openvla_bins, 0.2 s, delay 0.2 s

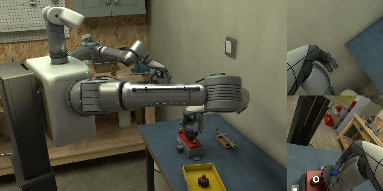R 203 156 1190, -3 92 39, -94 -16 30, 2, tips 17 37 122, 19 64 124, 7 47 76, -11 43 67. L 87 -54 1504, 4 93 37, -96 13 -23, 67, tips 12 -9 134, 26 -92 136, 7 -92 136, -11 -44 71. Base. Camera 692, -4 -93 -37

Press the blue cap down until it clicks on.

128 127 127 128 128 128 0 128 128 128 128 128 128 128 128 126 128 129 127 128 128 128 128 128 128 165 128 128 128 128 128 128 128 128 128 128 128 128 128 128 128
